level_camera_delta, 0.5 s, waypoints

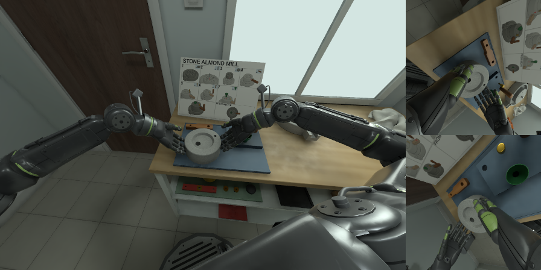R 39 330 354, -99 9 -7, 6 95 31, 37, tips 55 104 75, 27 148 89, 4 163 89, -18 150 91, -40 123 85. L -36 328 347, 99 9 14, 13 -95 -28, 37, tips 56 -104 75, 27 -149 90, 3 -162 89, -18 -150 91, -40 -122 86. Base. Camera 477, 0 71 70, 100 0 0

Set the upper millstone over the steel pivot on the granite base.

R483490495500496513484t500500500i500489513m503468531r502486516 L520489496503505486482t500500500i500517519m504532532r502518519l500498498 B500500500
